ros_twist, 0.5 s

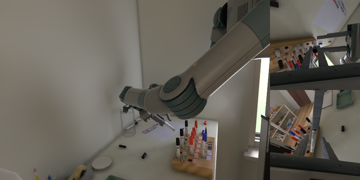R 427 -138 154, -20 83 -53, 79 -18 -59, 46. L 447 -93 178, -57 -45 -68, 15 -88 46, 16. Base. Camera 476 742 530, 12 -97 -21, -99 -11 -8

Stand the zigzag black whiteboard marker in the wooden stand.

right_twist: {linear: {x: 0.172, y: -0.150, z: -0.016}, angular: {x: 0.33, y: 0.69, z: -1.35}}
right_gripper: {position: 0.046}
left_twist: {linear: {x: -0.073, y: -0.014, z: 0.068}, angular: {x: 0.30, y: -0.38, z: -0.01}}
left_gripper: {position: 0.010}
cmd_vel: {linear: {x: 0.000, y: 0.000}, angular: {z: 0.000}}
